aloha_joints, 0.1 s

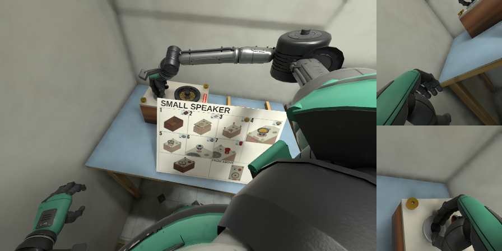R joints 90 56 -100 95 60 -49 47, 580 -250 156, 0 0 -100, 100 9 0, 18, tips 13 30 122, 23 61 123, 6 64 123, -10 40 63, -21 39 57. L joints -31 35 -8 128 14 -23 10, 367 168 40, 39 -15 -91, -84 34 -42, 46, tips 15 -17 124, 21 -77 125, 4 -77 125, -13 -77 121, -27 -79 109. Torso joints 300. Base. Head -35 48. Camera 89 -54 572, 50 -38 -78, -57 -82 3
[-0.542, 0.612, -0.135, 2.226, 0.243, -0.408, 0.177, 0.47, 0.015, -0.017, 0.124, 0.021, -0.077, 0.125, 0.004, -0.077, 0.125, -0.013, -0.077, 0.121, -0.027, -0.079, 0.109, 1.576, 0.981, -1.749, 1.661, 1.039, -0.850, 0.828, 0.18, 0.013, 0.030, 0.122, 0.023, 0.061, 0.123, 0.006, 0.064, 0.123, -0.010, 0.040, 0.063, -0.021, 0.039, 0.057, 0.300, 0.000, 0.000, 0.000, -0.611, 0.839]

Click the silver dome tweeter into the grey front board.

[-0.527, 0.612, -0.141, 2.222, 0.245, -0.418, 0.178, 0.48, 0.015, -0.017, 0.124, 0.021, -0.078, 0.126, 0.004, -0.078, 0.125, -0.013, -0.077, 0.121, -0.028, -0.079, 0.109, 1.545, 0.968, -1.764, 1.639, 1.002, -0.814, 0.851, 0.00, 0.017, 0.047, 0.118, 0.022, 0.059, 0.122, 0.006, 0.059, 0.122, -0.010, 0.040, 0.060, -0.020, 0.039, 0.055, 0.299, 0.000, 0.000, 0.000, -0.610, 0.839]
